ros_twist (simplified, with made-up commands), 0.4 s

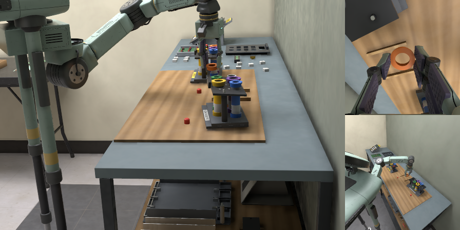R 677 -223 161, 10 9 -99, -61 79 1, 39. Base. Camera -180 -1604 502, 43 85 -31, 89 -46 -5

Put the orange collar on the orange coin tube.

twist: {linear: {x: -0.006, y: -0.203, z: 0.056}, angular: {x: 0.04, y: -0.07, z: -0.29}}
gripper: {position: 0.030}
cmd_vel: {linear: {x: 0.000, y: 0.000}, angular: {z: 0.000}}
